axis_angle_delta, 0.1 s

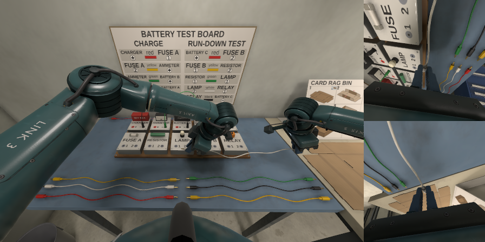R 425 -454 89, 2 -48 -88, 99 -9 7, 10. L 428 -28 90, 20 42 -89, -97 20 -12, 11. Base. Head 0 38. Camera 116 0 470, 79 0 -62, 0 -100 0

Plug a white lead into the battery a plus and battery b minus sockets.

right position: 1.0 1.7 3.4; rotation: 0.89 -0.30 -0.35 8.5; gripper: 0.0
left position: 0.9 1.0 3.3; rotation: -0.81 -0.27 0.52 9.5; gripper: 0.0
base: 0.0 0.0 0.0
head: 0.0 -0.1
